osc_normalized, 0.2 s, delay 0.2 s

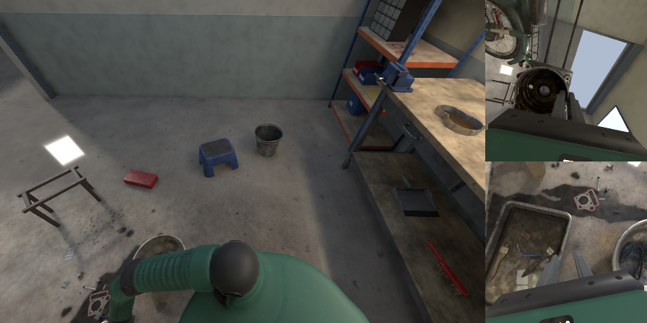R 569 -89 197, 35 8 -93, 20 -98 0, 34. L 551 180 964, 94 -34 3, -2 4 100, 8. Base. Head -86 48. Camera 40 -77 1340, 4 -67 -74, -100 -7 0

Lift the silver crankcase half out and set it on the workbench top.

[-0.003, 0.004, -0.003, 0.000, 0.000, 0.000, 0.38, 0.000, 0.000, 0.000, 0.000, 0.000, 0.000, 1.00, 0.000, 0.000, 0.000, 0.000, 0.000]
